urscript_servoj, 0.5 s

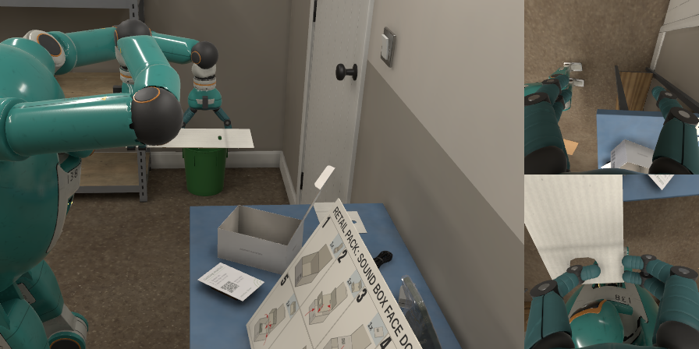R joints 104 42 -59 124 -74 98 17, 292 -23 261, 0 1 -100, -1 -100 -1, 27, tips 0 -23 130, 12 21 131, -12 21 131. L joints 57 75 -41 108 85 -94 -135, 436 331 122, 0 -1 -100, 100 2 0, 118, tips 0 68 146, 12 -67 147, -12 -67 147. Torso joints 471. Base. Camera 420 -1280 834, 10 88 -46, 100 -9 4
servoj([1.8188, 0.7298, -1.0344, 2.1604, -1.2846, 1.7042, 0.2998]) # right
rq_move(200) # right
set_thumb([0.000, -0.023, 0.130]) # right
set_index([0.012, 0.021, 0.131]) # right
set_middle([-0.012, 0.021, 0.131]) # right
servoj([0.9964, 1.3096, -0.7109, 1.8874, 1.4779, -1.6395, -2.3631]) # left
rq_move(16) # left
set_thumb([0.000, 0.068, 0.146]) # left
set_index([0.012, -0.067, 0.147]) # left
set_middle([-0.012, -0.067, 0.147]) # left
set_torso([0.471])
set_base([0.000, 0.000, 0.0000])

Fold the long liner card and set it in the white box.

servoj([1.7486, 0.7226, -1.1198, 2.0592, -1.4122, 1.6666, 0.3443]) # right
rq_move(230) # right
set_thumb([0.000, -0.012, 0.124]) # right
set_index([0.012, 0.013, 0.127]) # right
set_middle([-0.012, 0.012, 0.127]) # right
set_base([0.000, 0.000, 0.0003])
